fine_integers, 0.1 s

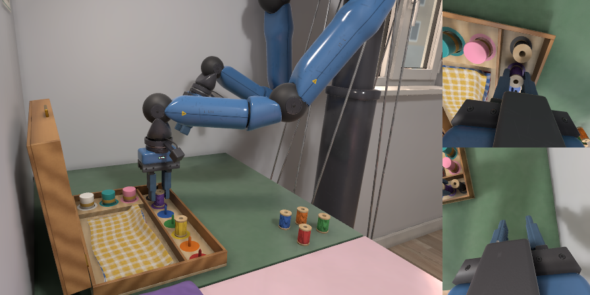R 409 -209 148, 46 0 -89, 0 -100 0, 38. L 565 23 39, 0 0 -100, -100 0 0, 26. Base. Camera 814 795 410, -46 -84 -29, -88 47 5
40915,-20945,14753,-30534,36,-7384,3816,56503,2336,3927,22185,-22211,29,2607,0,0,0

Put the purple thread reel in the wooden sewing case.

40950,-20947,14731,-30537,36,-7377,3816,56495,2342,3814,22183,-22203,13,3707,5,-1,0
